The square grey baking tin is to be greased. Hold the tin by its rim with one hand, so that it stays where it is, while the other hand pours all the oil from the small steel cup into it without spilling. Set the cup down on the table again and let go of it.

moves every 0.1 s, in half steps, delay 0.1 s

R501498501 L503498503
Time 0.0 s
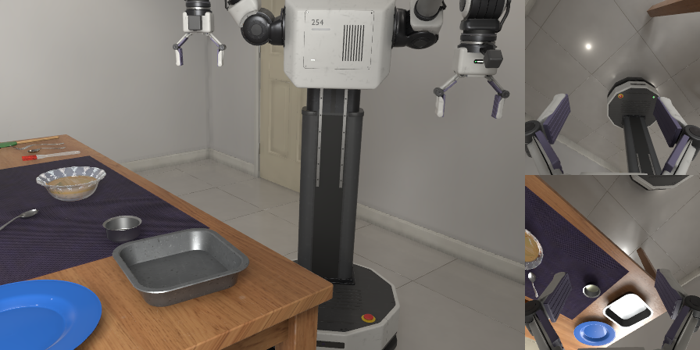C518 R461529580500600500599500488096e446428643 L604545492500600500401500512096e613456563

R499496496501498501500 L494496503500500503500
R496492484503492503500 L482494501498498507494
R487484463507484507500 L458488499497494514500
R476476440511474509500 L434482494495492521493
R471472423514468512500 L415478492495490527500
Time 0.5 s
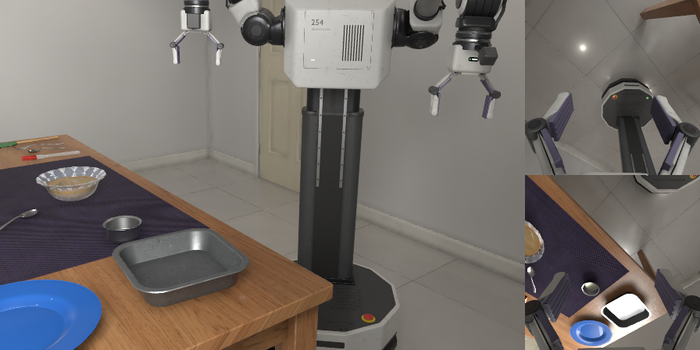C518 R459527576497600503600503495096e450426639 L599544491495600499401495510087e612456563

R468470414514464512500 L403476490494488531492
R470472416515462513500 L398474492493486534500
R468470417514462515500 L397472493495486535491
R468472420514462515500 L400472493493488537500
R470474421514462515500 L404476492493488537491
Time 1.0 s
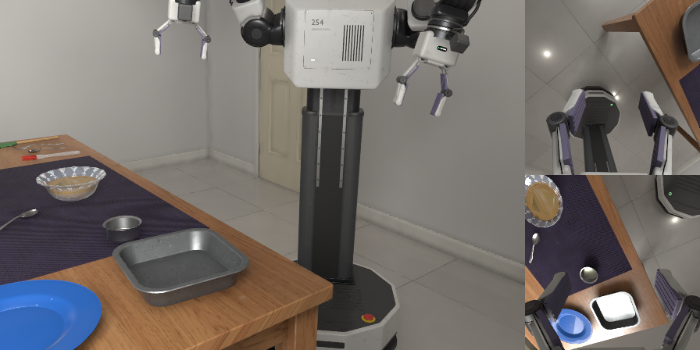C518 R452520555485598513596511525096e465426618 L575538489471596493404471501065e605455565

R470476424514462515500 L404476492493486537500
R469478427514462515500 L405478490495486535492
R469480430515462516500 L408478490493488537500
R469482433515462516500 L411478491493488537494
R471482434515462516500 L414478491493486537500
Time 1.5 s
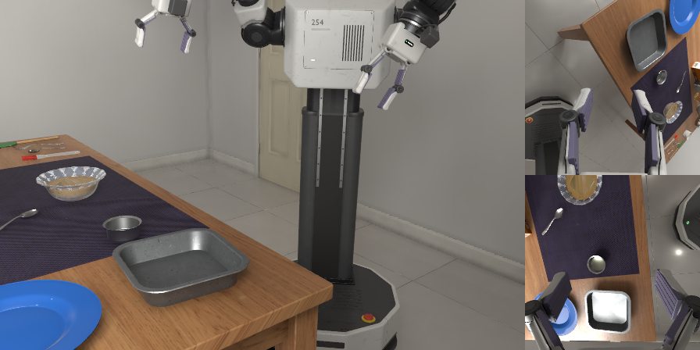C518 R444515537470593519582516555096e473433601 L553533486448584484416446493045e598456566

R471484437514462515500 L415478489493486537496
R472486441514462515500 L418480489492486535500
R472490444514462515500 L421482489492488535500
R472492447514462517500 L423484488492488535500
R473494448514462517500 L425484488493486537500
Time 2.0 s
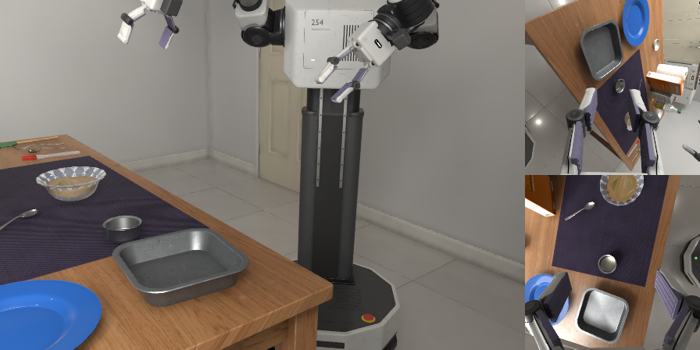C518 R438513522454587518559514579096e477444589 L533529482430566473434425489037e590458567

R474496453515462516500 L430486487493486537500
R476498457514462515500 L432486487492486535500
R476502463514462515500 L435488487492486535500
R475506468514462515500 L437490486492486535500
R477512472514462515500 L442492486492486535500
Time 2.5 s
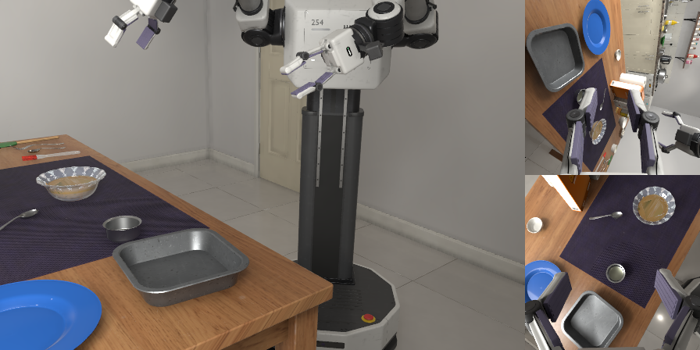C518 R432513511440579513531508595096e479453581 L516526479418543462458410487037e583465567

R478518480514462515500 L447496484493488534500
R483520485511468512500 L457500486494490528500
R487520495507478510500 L469500488495492521500
R494512500503488506500 L483498494497494514500
L494498500
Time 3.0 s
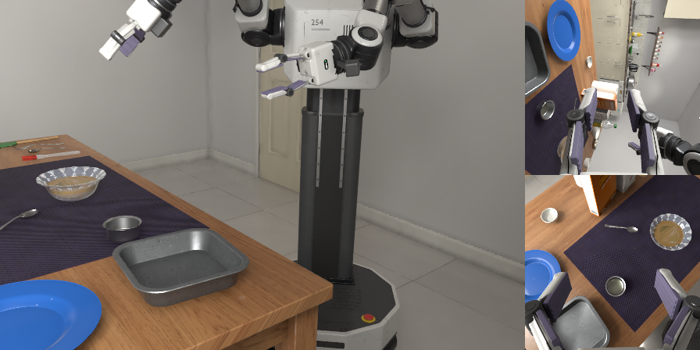C518 R427518506431572504506500600096e479456579 L505526474415523453480403488037e578475565

hold
hold
hold
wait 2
L504496504
R503496506 L506496506
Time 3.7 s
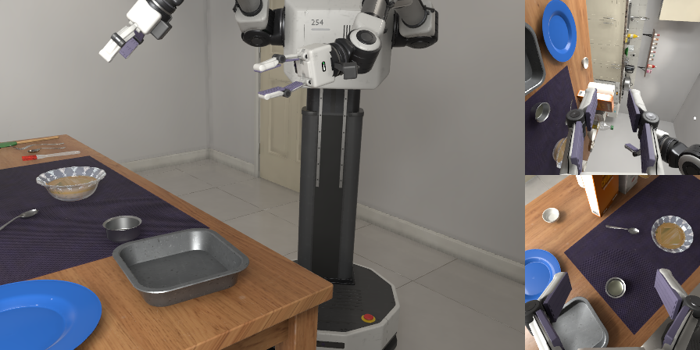C518 R427518506431572503505500600096e479456580 L504526474415521453482402489037e577476565

hold
hold
hold
hold
R503502503 L503502503
R504508504e500524492 L504508504e503522494
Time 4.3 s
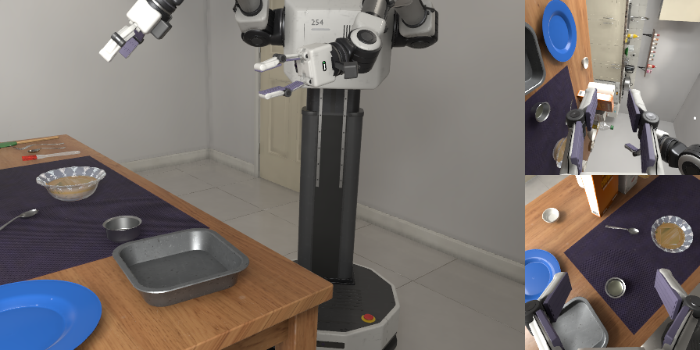C518 R427518506431572503505500600096e479455580 L504526474415521452482402489037e577476565

R504518504e502534493 L504518504e503532494
R503526503e502544493 L504528504e503542494
R503534503e500550492 L503534503e503548494
R503542503e500556492 L503542503e503556494
R503550503e500562492 L503550503e502562493
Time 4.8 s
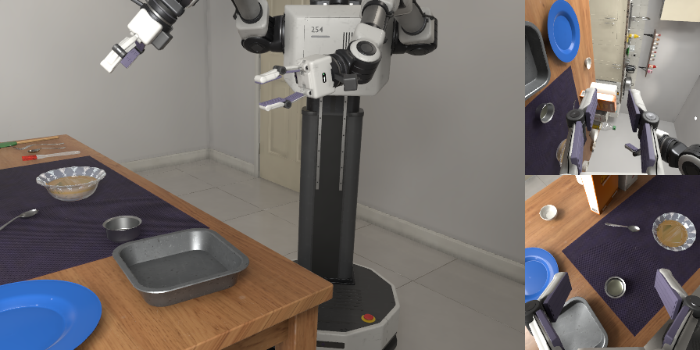C518 R427524506431572503505500600096e479461580 L504532474415521453482402489037e578481565

R503558503e499566490 L503558503e503568492
R503556503e499564490 L503556503e502566493
R503550503e500562492 L504550504e503562494
R503544503e499560493 L503546506e502558496
R503542506e500560494 L503544506e502558496
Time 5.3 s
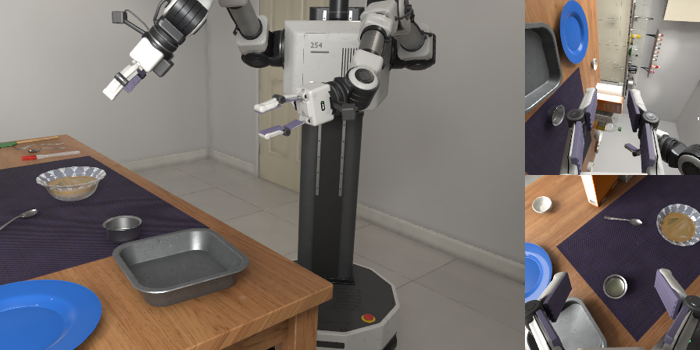C518 R427538506431572503505500600096e479473579 L504545474415521453482402489037e578494565

R501548504e499562493 L501548504e503562494
R503546503e499560493 L503544503e503560494
R503548503e500562492 L503548503e503560494
R503546503e502560493 L503548503e503560494
R503546503e500560492 L503546503e503560494
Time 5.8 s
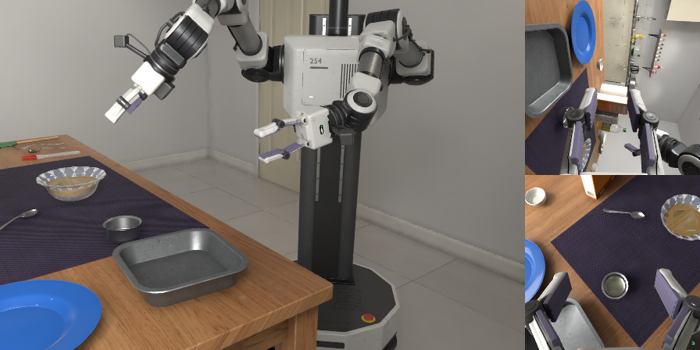C518 R427549506431572503505500600096e479484579 L504557474415521453482402489037e578505565

R503544503e500558492 L503544503e503556494
R503538503e500556494 L503538503e502552496
R503542503e500558494 L504544504e502556496
R503544503e500560494 L504546504e502558496
R503546503e499562493 L503548503e502560496
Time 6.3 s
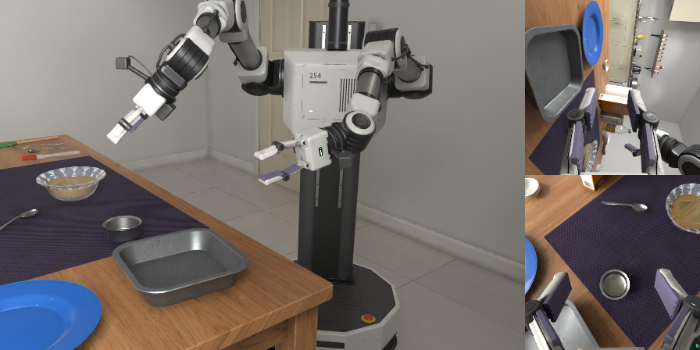C518 R427560506431572503505500600096e479495579 L504568474415521452482402489037e578516565

R503548503e499562493 L503546503e502560496
R503548503e499562493 L503546503e502560496
R503548503e499562493 L501548504e502560496
R503546503e499560493 L501548504e503562494
R501546501e499560493 L503548503e502560496
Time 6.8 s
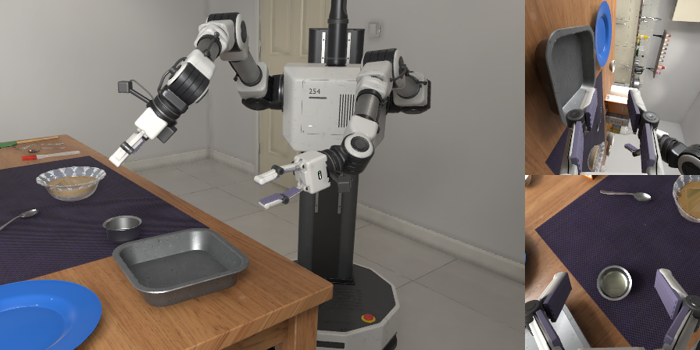C518 R427572506431572503505500600096e479507579 L504579474415521452482402489037e578528565

R500546503e499560493 L503546503e503558494
R501546504e499560493 L503546503e503560494
R503548503e500560494 L503548503e502560496
R503546503e502560493 L503546503e502558496
R503546503e502560493 L503546503e502558496
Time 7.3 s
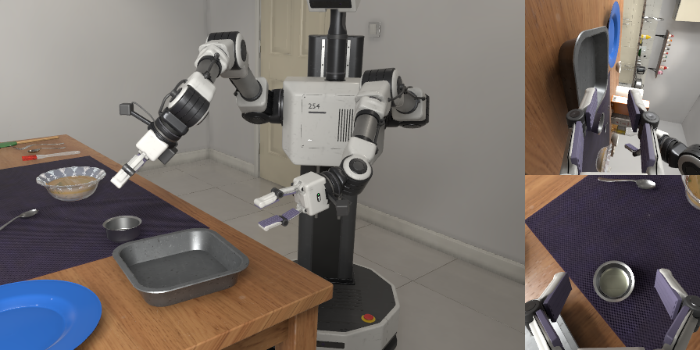C518 R427583506431572503505500600096e479519579 L504591474415521453482402489037e578540565

R503546503e500560494 L503546503e502558496
R503544503e500560494 L503546503e502558496
R501542501e500560494 L503542503e502556496
R501534501e500556494 L503536503e501552499
R501526501e500546494 L501526504e501542499
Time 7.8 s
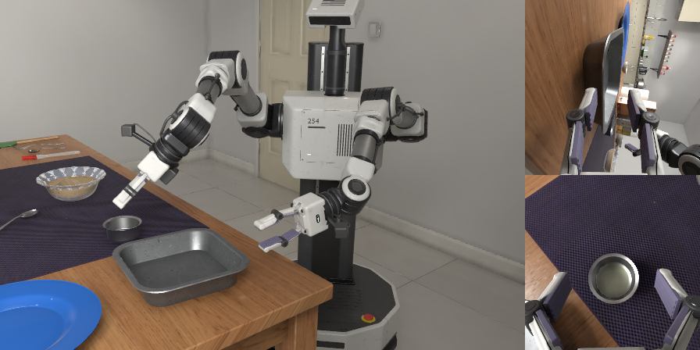C518 R427595506431572503505500600096e479531579 L504602474415521452482402488037e578551565

R503518503e500534494 L501518504e502532496
hold
L503502503
hold
hold
hold
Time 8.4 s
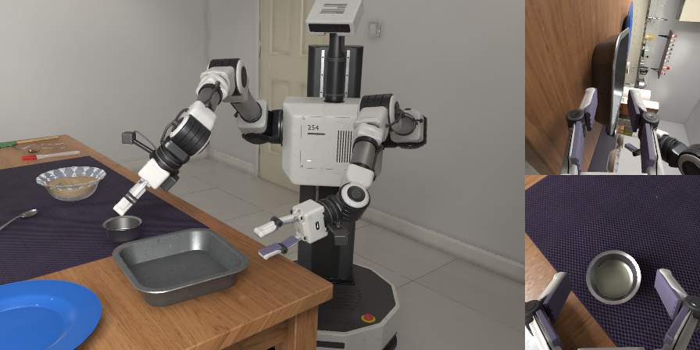C518 R427598506431572503505500600096e479535580 L504605475415521452482402489037e578556565

hold
R497512506501498501500 L492500494500504500500
R491528505 L483502485500506500500
R486544505 L475506480
R483550502 L468508478499502501500
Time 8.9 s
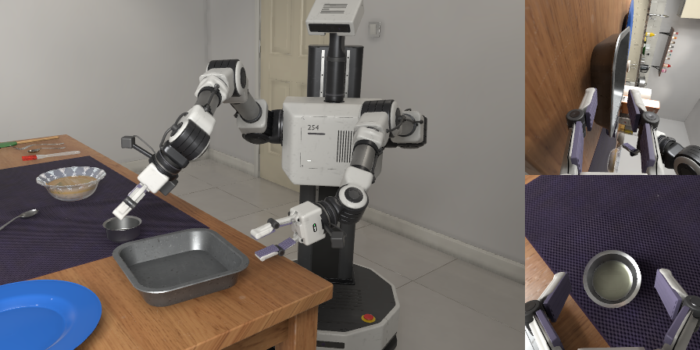C518 R426601507430572503504500600096e479536579 L502606473414522455481402489037e578559564

R484548504 L464506482
R484542504 L466506485
R489530503 L473504489
R491520503 L483502494
R497510503
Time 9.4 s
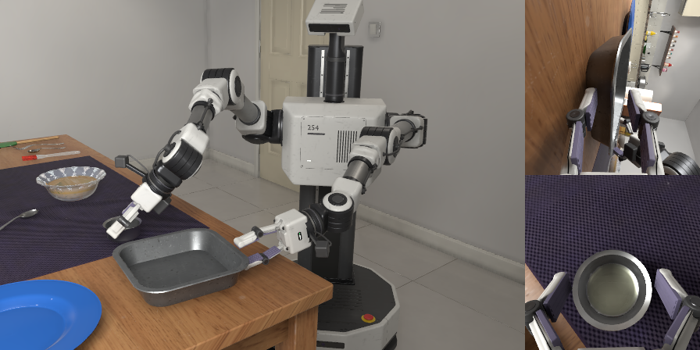C518 R422612507430572503504500600096e476541577 L494608468413521455481402489037e577576561

hold
R503498503500498500500
R503496503500498500460 L506498506500500500463
R503498503500500500460
R503498503500500500460
